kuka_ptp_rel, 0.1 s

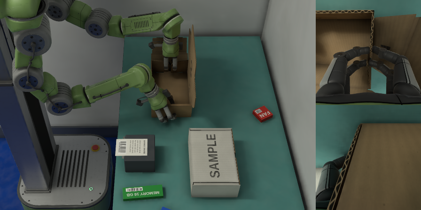R joints -13 -17 32 91 145 93 76, 533 -128 10, 50 -1 -87, 2 100 0, 10, tips 18 -16 129, 18 9 126, -18 9 129, -18 -17 129. L joints -14 1 55 53 124 140 48, 533 96 70, 0 4 -100, 2 100 4, 0, tips 18 13 139, 18 -3 134, -18 -7 137, -18 8 137. Torso joints 702. Base. Camera 465 -1310 1355, 1 68 -74, 100 -1 0

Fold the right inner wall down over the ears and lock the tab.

R: GRIP(15.9)
R: SET_ring({ring_x 0.0, ring_y -1.5, ring_z 0.2})
L: PTP_REL {A1 0.17, A2 -1.93, A3 3.26, A4 1.48, A5 -1.45, A6 1.77, A7 -1.57}
L: GRIP(52.6)
L: SET_thumb({thumb_x 0.0, thumb_y 2.3, thumb_z -5.3})
L: SET_index({index_x 0.0, index_y -5.4, index_z -0.8})
L: SET_middle({middle_x 0.0, middle_y -5.8, middle_z -1.8})
L: SET_ring({ring_x 0.0, ring_y 6.7, ring_z -2.4})
